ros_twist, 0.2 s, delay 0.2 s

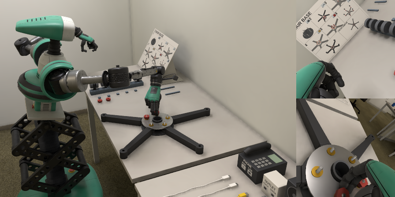R 536 -291 60, 2 0 -100, -62 -78 -1, 24, tips 13 27 124, 24 66 126, 5 64 124, -10 42 56, -22 42 51. L 356 462 182, 1 1 -100, -97 26 -1, 21, tips 17 -22 107, 17 -72 108, 7 -44 75, -9 -40 66, -22 -39 60. Base. Camera -54 -1736 954, 31 83 -46, 93 -37 -3

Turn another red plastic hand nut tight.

right_twist: {linear: {x: 0.000, y: 0.000, z: 0.000}, angular: {x: 0.00, y: 0.00, z: 0.00}}
right_gripper: {position: 0.038}
right_thumb: {thumb_x: 0.001, thumb_y: -0.029, thumb_z: 0.000}
right_index: {index_x: 0.001, index_y: 0.026, index_z: 0.000}
right_middle: {middle_x: 0.000, middle_y: 0.039, middle_z: 0.005}
right_ring: {ring_x: 0.002, ring_y: -0.008, ring_z: 0.021}
right_little: {little_x: -0.003, little_y: -0.001, little_z: 0.011}
left_twist: {linear: {x: 0.000, y: 0.000, z: 0.000}, angular: {x: 0.00, y: 0.00, z: 0.00}}
left_gripper: {position: 0.021}
left_thumb: {thumb_x: 0.000, thumb_y: 0.000, thumb_z: 0.000}
left_index: {index_x: 0.000, index_y: 0.000, index_z: 0.000}
left_middle: {middle_x: 0.000, middle_y: 0.000, middle_z: 0.000}
left_ring: {ring_x: 0.000, ring_y: 0.000, ring_z: 0.000}
left_little: {little_x: 0.000, little_y: 0.000, little_z: 0.000}
cmd_vel: {linear: {x: 0.000, y: 0.000}, angular: {z: 0.00}}
